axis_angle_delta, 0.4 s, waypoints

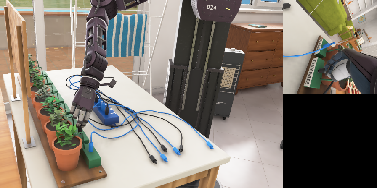R 449 -459 83, 5 -29 -95, 99 14 0, 0, tips 14 36 102, 19 47 105, 5 48 105, -8 34 53, -18 33 48. Base. Camera 1209 -298 536, -92 3 -40, -1 100 9

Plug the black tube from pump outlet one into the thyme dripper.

position: -0.3 0.2 -0.8; rotation: 0.49 0.71 -0.50 0.1; thumb: 0.2 1.7 -0.9; index: -0.2 -1.2 -0.5; middle: 0.0 -1.1 -0.6; ring: 0.0 0.0 -0.3; little: 0.1 0.0 -0.3
base: 0.0 0.0 0.0
